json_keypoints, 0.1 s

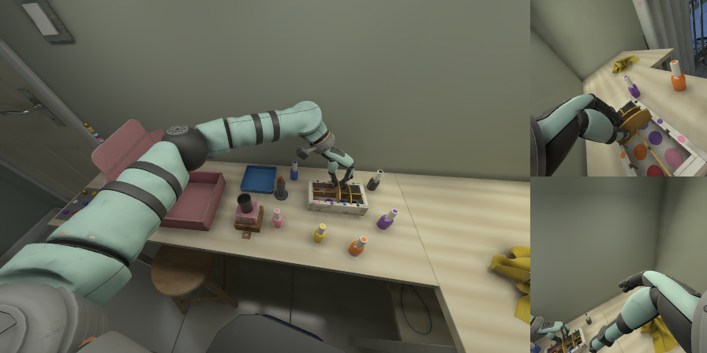R 359 -244 401, 50 56 -66, 72 -69 -4, 81, tips 13 -10 103, 18 89 104, 3 90 105. L 551 -36 66, -23 -10 -97, -9 99 -8, 0, tips 13 -33 105, 17 -45 106, 4 -44 106. Base. Head 19 36. Camera 196 28 472, 60 27 -75, 32 -94 -8
{"right": {"points": [299.9, -311.1, 481.2, 323.0, -209.2, 403.7, 395.7, -278.6, 399.3], "thumb": [12.6, -10.3, 103.3], "index": [17.8, 89.0, 104.3], "middle": [3.4, 89.6, 105.3]}, "left": {"points": [578.9, -23.8, 182.0, 550.5, -25.7, 65.0, 552.3, -45.5, 66.6], "thumb": [13.0, -33.4, 105.3], "index": [17.4, -45.4, 105.8], "middle": [3.9, -44.2, 105.7]}, "base": [0.0, 0.0, 0.000], "head": [0.340, 0.630]}

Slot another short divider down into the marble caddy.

{"right": {"points": [299.8, -310.9, 481.3, 322.9, -208.9, 403.8, 395.5, -278.4, 399.3]}, "left": {"points": [578.6, -23.2, 176.4, 550.2, -25.1, 59.4, 551.9, -44.9, 61.0], "thumb": [13.1, -41.4, 102.8], "index": [17.0, -40.9, 104.4], "middle": [4.0, -40.7, 104.1]}, "base": [-0.1, 0.1, 0.000], "head": [0.338, 0.628]}
